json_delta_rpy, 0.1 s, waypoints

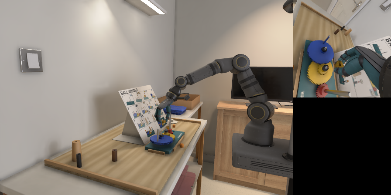R 512 186 125, 0 0 -100, 69 72 0, 20, tips 13 23 105, 19 56 105, 5 55 105. Base. Camera 210 1097 391, 39 -91 -15, -92 -40 1

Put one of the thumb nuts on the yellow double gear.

{"arm": {"position": {"x": -16.8, "y": -3.8, "z": -1.3}, "rotation": {"roll": 0.0, "pitch": 0.1, "yaw": 2.8}, "grip": 0.08, "thumb": {"thumb_x": 1.1, "thumb_y": 15.3, "thumb_z": -4.3}, "index": {"index_x": -0.9, "index_y": -7.5, "index_z": -2.1}, "middle": {"middle_x": -0.2, "middle_y": -7.8, "middle_z": -2.8}}, "base": {"forward": -0.1, "left": -0.7, "turn_left": 0.0}}
